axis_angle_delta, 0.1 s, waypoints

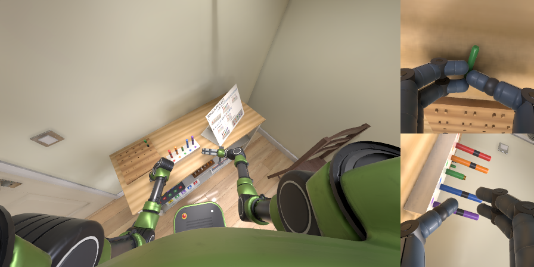R 493 -99 91, 27 96 0, -42 12 90, 22, tips 0 -20 145, 12 19 147, -12 19 147. L 399 230 5, 23 11 -97, -47 88 -1, 0, tips 0 8 129, 12 -7 130, -12 -5 129. Base. Camera 102 -11 940, 54 -8 -84, -15 -99 0

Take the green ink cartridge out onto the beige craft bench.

right position: 0.0 0.0 0.0; rotation: 0.78 0.62 -0.05 0.8; gripper: 2.2; thumb: 0.0 0.0 0.0; index: 0.0 0.0 0.0; middle: 0.0 -0.1 0.0
left position: 0.0 0.0 0.0; gripper: 0.2; thumb: 0.0 0.3 0.0; index: 0.0 -0.3 0.0; middle: 0.0 -0.4 0.0
base: 0.0 0.0 0.0
